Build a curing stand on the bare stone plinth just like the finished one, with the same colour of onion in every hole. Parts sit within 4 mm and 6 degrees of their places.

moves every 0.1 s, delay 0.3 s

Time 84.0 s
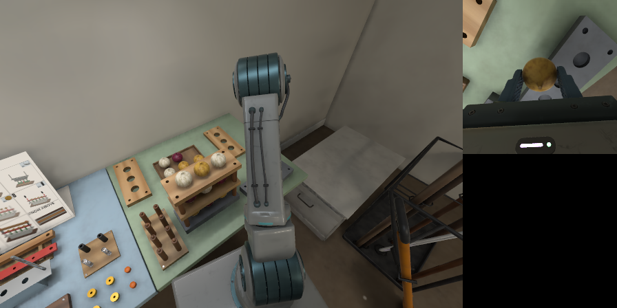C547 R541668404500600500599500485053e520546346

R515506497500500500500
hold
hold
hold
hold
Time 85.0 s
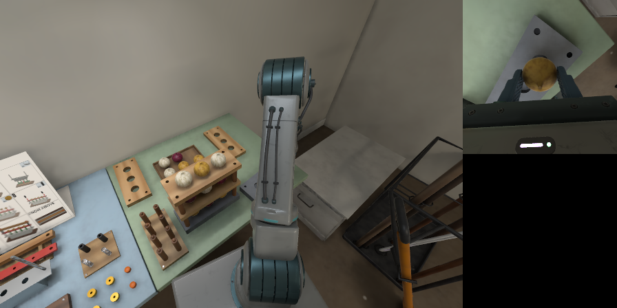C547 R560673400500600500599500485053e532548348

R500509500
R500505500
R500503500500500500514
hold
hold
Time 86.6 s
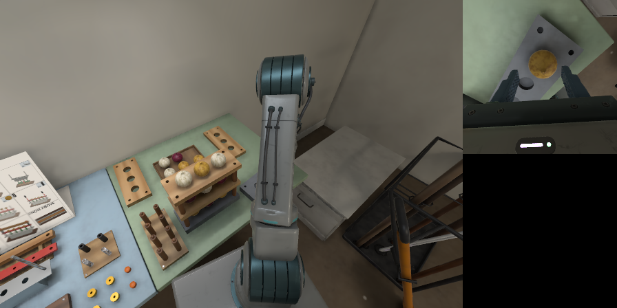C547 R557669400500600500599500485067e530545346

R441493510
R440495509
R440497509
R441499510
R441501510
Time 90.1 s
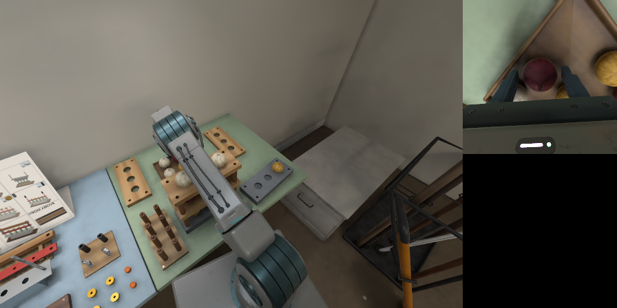C547 R437686420500600500599500485067e469583350

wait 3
R500490500
R501480500
R507472501
R515470502
R529469501
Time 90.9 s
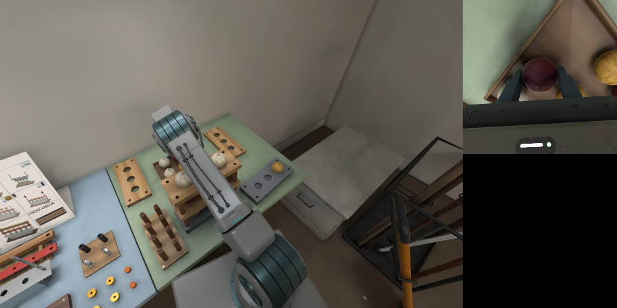C547 R437683420500600501599500485053e469582350

R541470498
R550474495
R552478492
R553483490
R553486488
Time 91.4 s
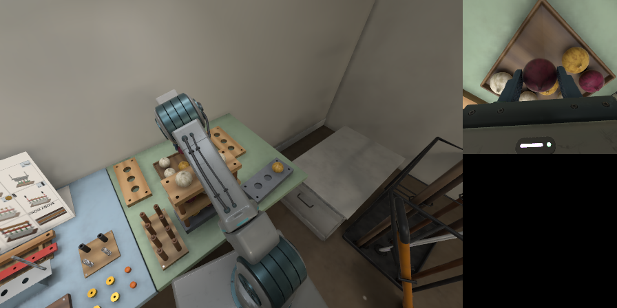C547 R450669420500600501599500485053e475569347

R554490487
R555493486499500500500
R555495485e523481493
R554497484
R553499483
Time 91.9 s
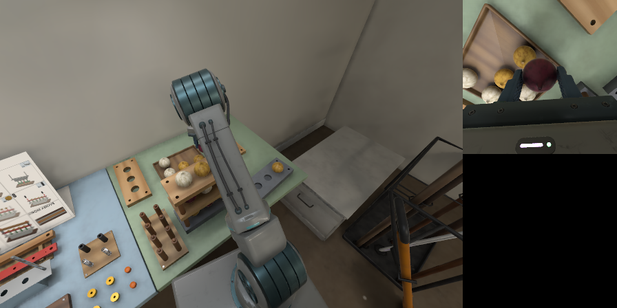C547 R476662414500600501599500485053e488553343

R554501483
R555503483
R554505482
R553506481
R552509480
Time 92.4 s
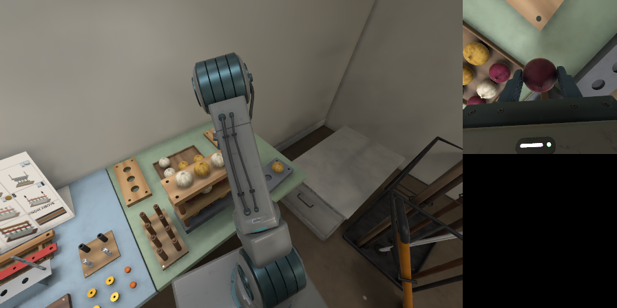C547 R503661406500600500599500485053e500544340

R551511480
R550514480
R548517480
R544521480
R534521484
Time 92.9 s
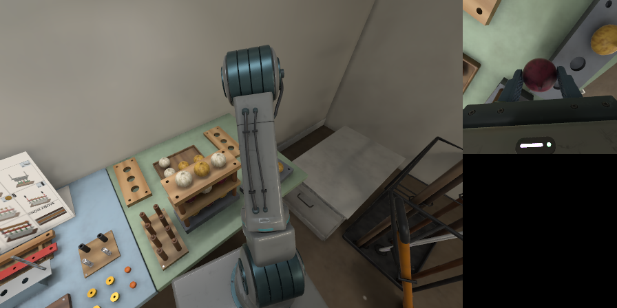C547 R530665396500600500599500485053e513540339

R522518489
R510510495
R503504498
hold
hold
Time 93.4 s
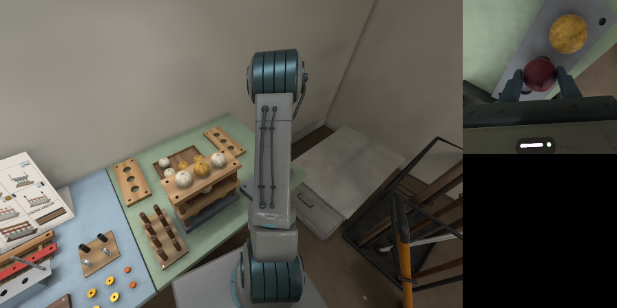C547 R547675388500600500599500485053e525542343

hold
R500506500
R500512500
R500514500
R500511501
R500507500
R500503500500500500514
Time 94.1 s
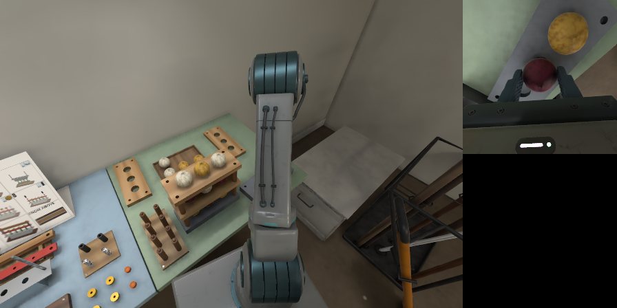C547 R547677388500600500599500485053e526544345

hold
hold
hold
R500500500
hold
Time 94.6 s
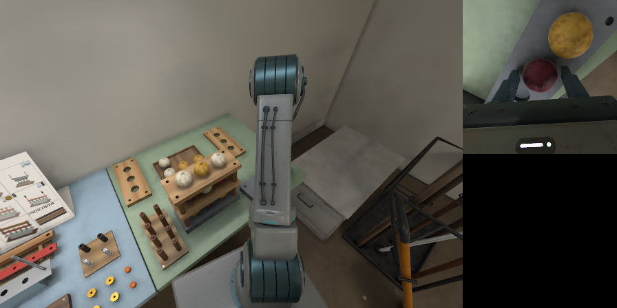C547 R547681388500600500599500485067e527546347

hold
hold
R500486500
R499472501
R496464503
R490467506
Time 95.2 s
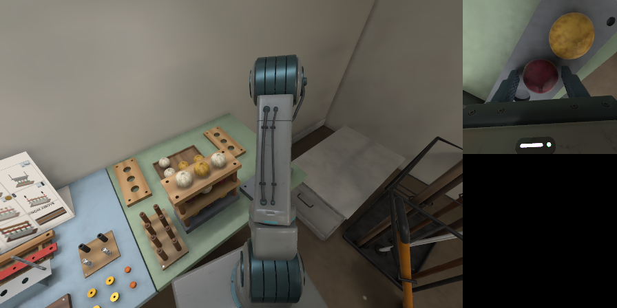C547 R547681388500600500599500485067e527546347

R479471514
R467476520
R457482523
R451488523
R449493521
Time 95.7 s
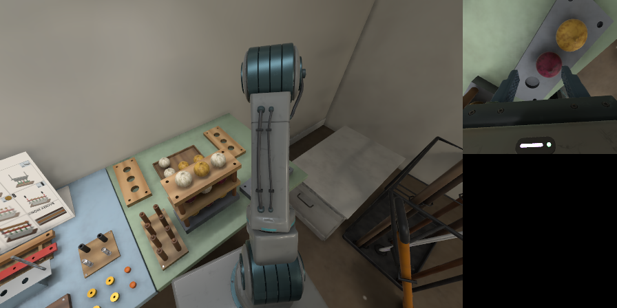C547 R541665392500600500599500485067e522539339

R447496518
R446499516
R446501513
R446503511
R445504509
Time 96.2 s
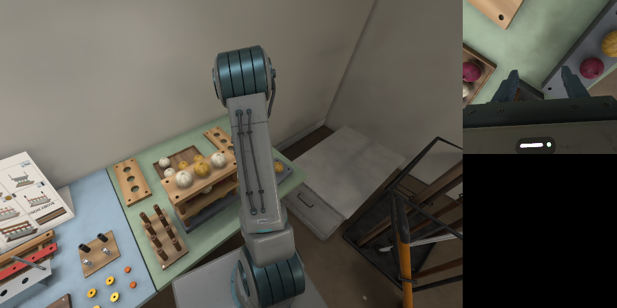C547 R517660403500600500599500485067e510540339

R444506506
R444507504
R445508502
R445509501
R445511499501500500500
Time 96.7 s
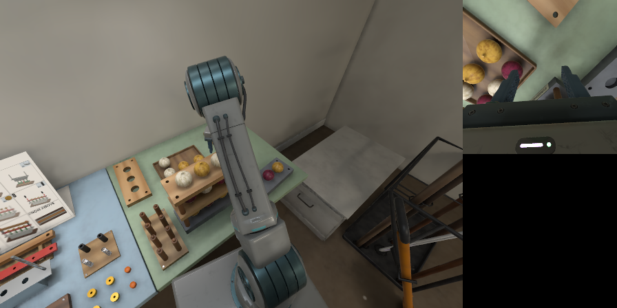C547 R489662407500600500599500485067e496546340

R446513497e469518497
R448514495e470519497
R452515495e473519498
R462514495
R475512496
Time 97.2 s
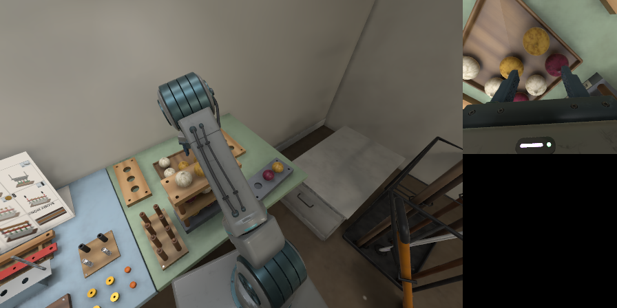C547 R462667407500600500599500485067e482553340

R488507498
hold
hold
hold
R500509500
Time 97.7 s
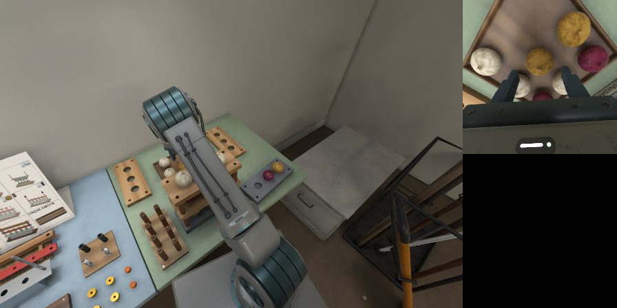C547 R448673405500600500599500485067e473561339

R499519500
R499527500
R500526501
R501522500
R500515500
R499507500
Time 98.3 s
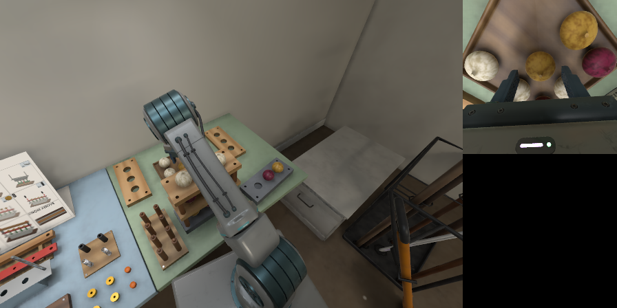C547 R447679405500600500599500485067e472564341

R500502500
hold
R501500499500500500476
hold
hold
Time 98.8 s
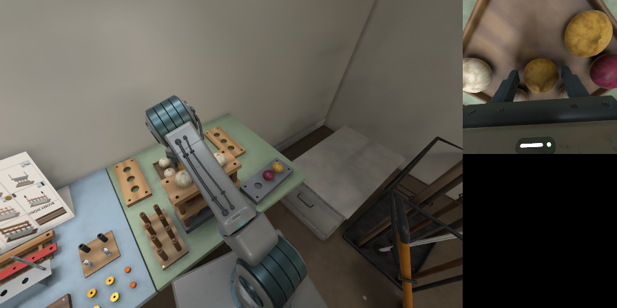C547 R447686406500600500599500485067e471568344

hold
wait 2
R500490500
R501480501
R506472502
R514470503
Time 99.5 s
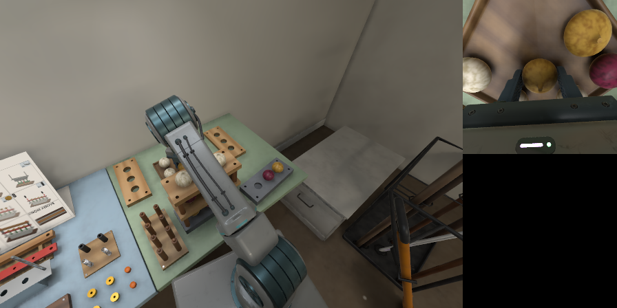C547 R447686405500600500599500485053e471568343

R527467504
R538465505
R545467505
R548470504
R550475501
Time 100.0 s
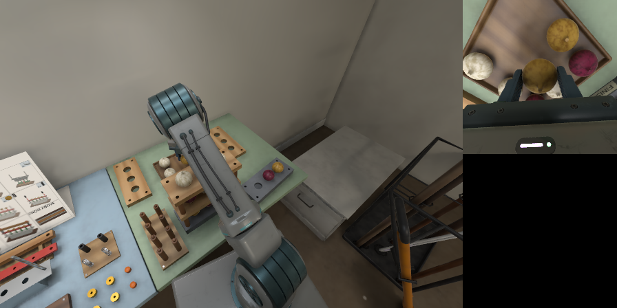C547 R455672407500600501599500485053e475559341

R552478499
R554483496
R555486494
R555491491
R555495488
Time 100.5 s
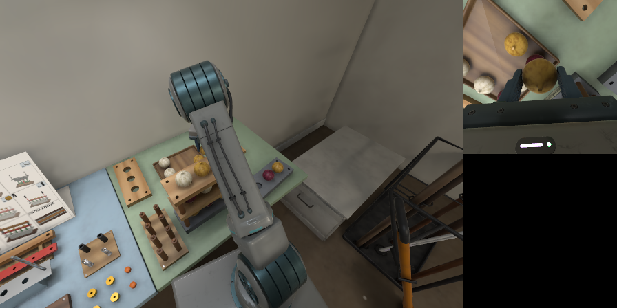C547 R479658407500600501599500485053e489547338

R554501484
R552506480
R549511476
R546515473
R542520470
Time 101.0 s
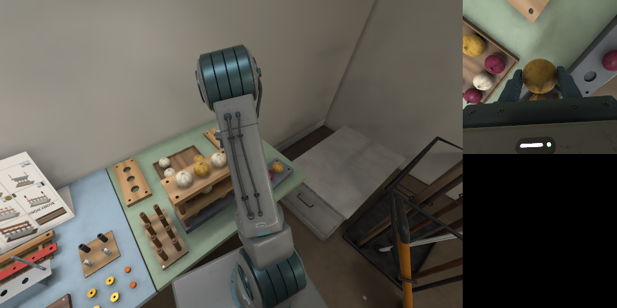C547 R507656401500600501599500485053e503539335

R538524467
R533528466
R527529467
R518527473
R510522482
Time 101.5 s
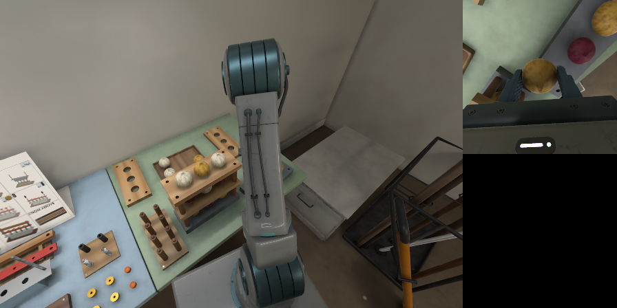C547 R528665387500600501599500485053e514536334

R504513491
R502505497
hold
hold
hold
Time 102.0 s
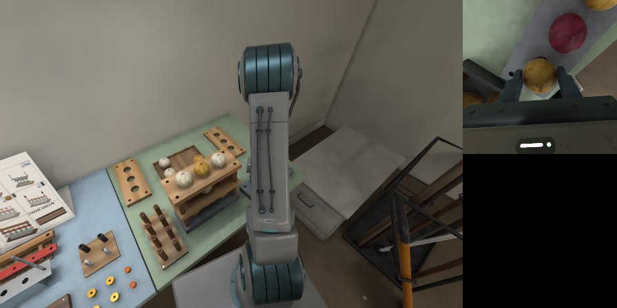C547 R535676377501600500599500485053e521538338

R500506501
R500512501
R500514501
R500511500
R500506499
R500503500500500500514
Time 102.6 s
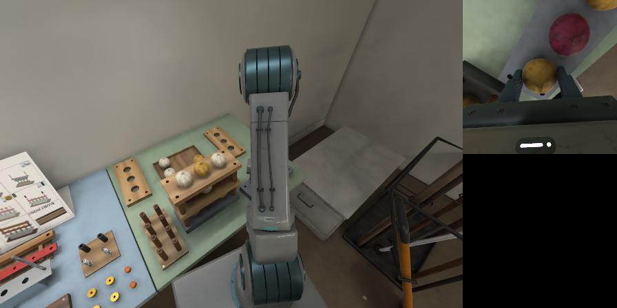C547 R535679377501600500599499485053e521540340

hold
hold
hold
hold
hold
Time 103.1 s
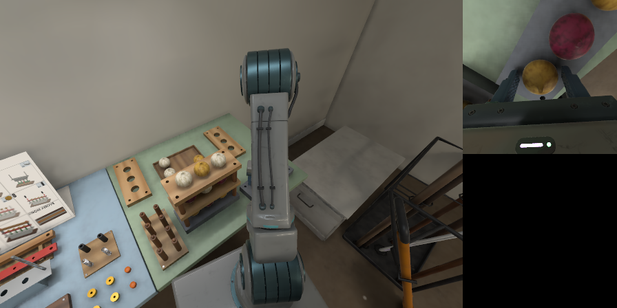C547 R535681377501600500599499485067e522542342

R500486500
R500471499
R502459498
R505455496500500500470
R508450493501500500500
R508446487502501500500
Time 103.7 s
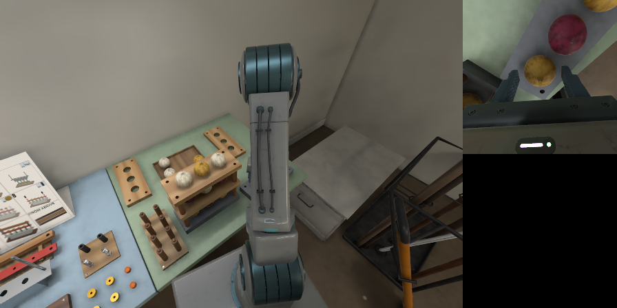C547 R535674377501600501599500485067e521539339

R504445481503501500500
R498447477503501500500
R490451473504501499500
R483455469504501499500
R475461467503501499500
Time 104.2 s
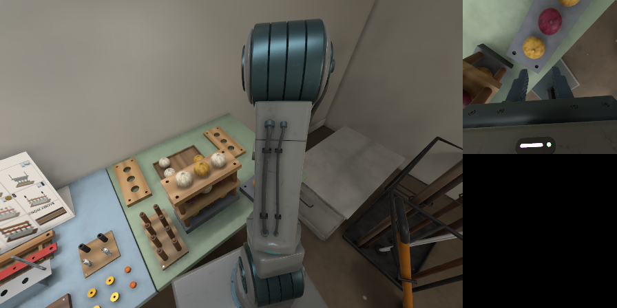C547 R538648371500600504599500484037e521525315

R469466466503501499500
R463471466503501499500
R459476465503500500500
R456482466502500500500
R454487468502500500500
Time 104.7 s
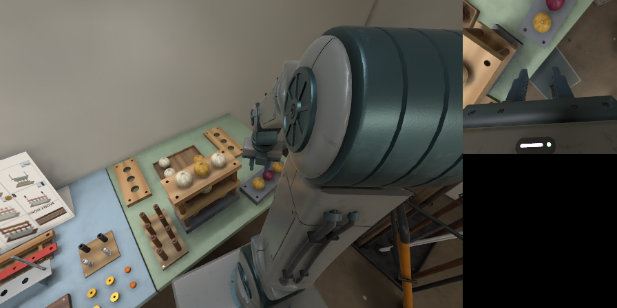C547 R526628355502599511598500483037e528518280

R451491469503501500500
R449495469503501500500e508504485
R448499470502501500500
R448503472502500500500
R447508474503500500500
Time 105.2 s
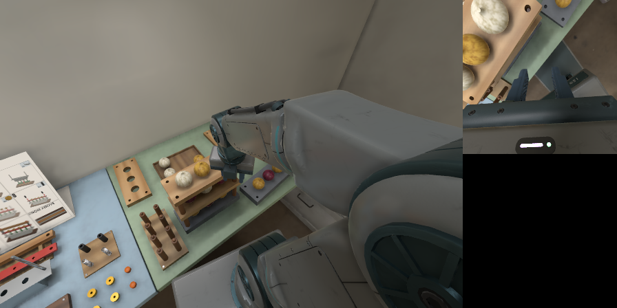C547 R504620339503598517598500482037e534520259

R446513476503500500500
R446518479503501500500
R447523481503501500500
R450530484503500500500
R453535488503500500500
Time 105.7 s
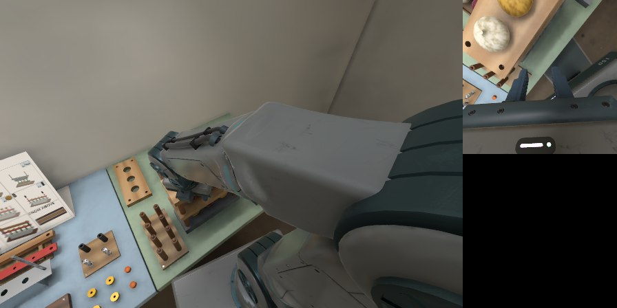C547 R478623326505597522598500481037e532520261

R458542493503501500500
R463547497504501500500
R472552503504500501500
R481552507503500501500e445523542
R492545509502500500500e456521528
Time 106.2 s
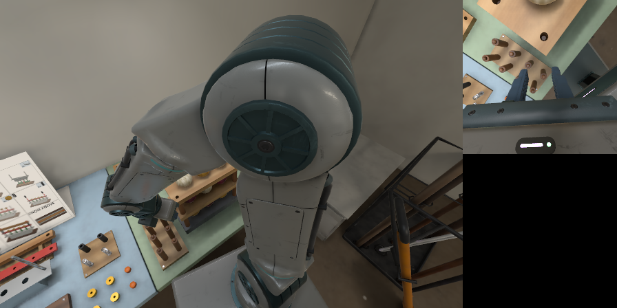C547 R456639320507596528598499479037e513519285

R498533508502500500500
R501519505
hold
hold
hold
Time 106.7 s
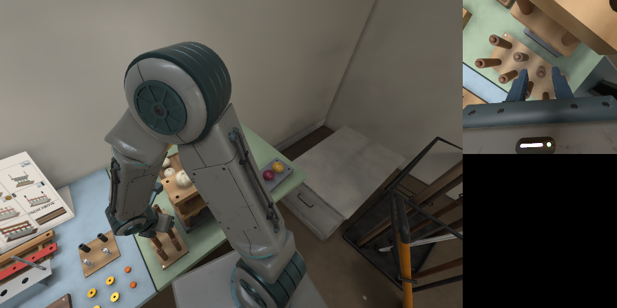C547 R450660323507594533598500478037e490528305

R500510500
R500521499
R500530499499500500500
R500530499
R501525500
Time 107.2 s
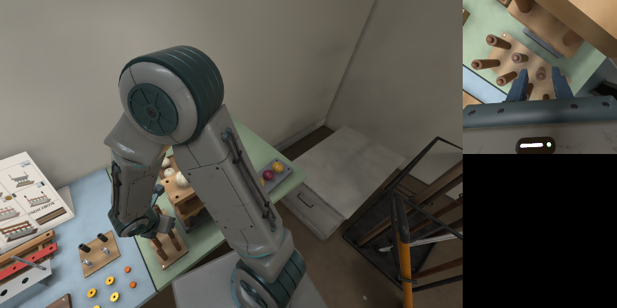C547 R450663323507594533598500479037e488529306

R500517500
R500508500
hold
hold
R500500500500500500473
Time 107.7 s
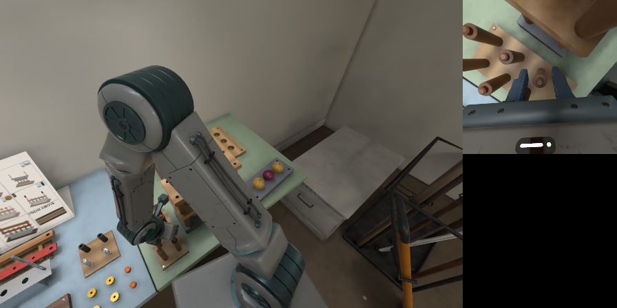C547 R450675323507595532598500478037e477537310

hold
hold
hold
hold
hold
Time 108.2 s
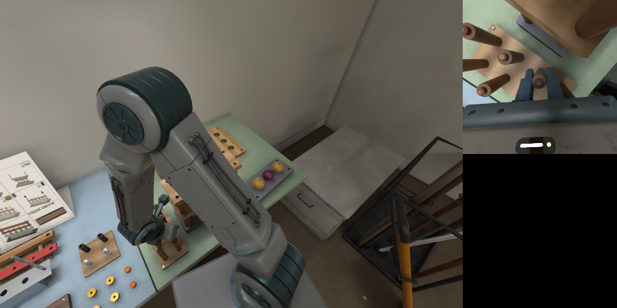C547 R450676323507595532598500478018e476537310

R500490500
R500479500
R501465499
R502457498
R503448495500503500500
R507444492500507500500
R513444490500511499500
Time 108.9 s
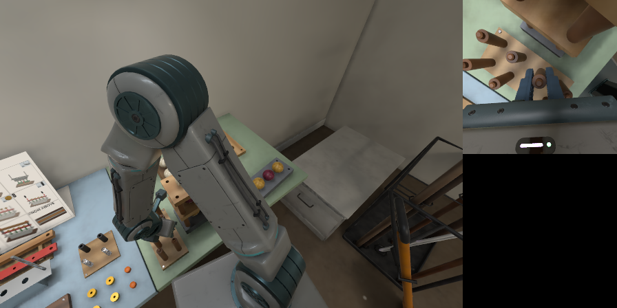C547 R450666323507594532598500478018e483533308

R519446490500513499500
R526452492500517499500
R533458495500519500500
R541465502500521500500
R548471508500521499500
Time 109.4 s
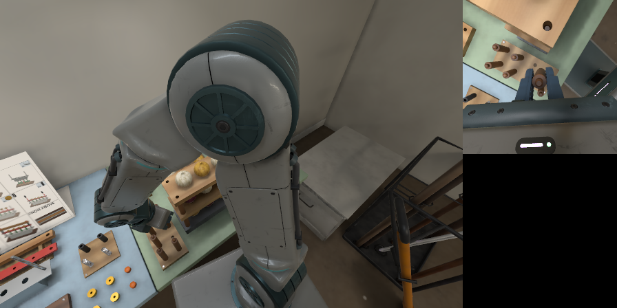C547 R455639319511594531593501464018e506520291

R553477514499520499500
R555483519500519499500
R555489523500518500500
R555493526500517499500
R554497529500516499500
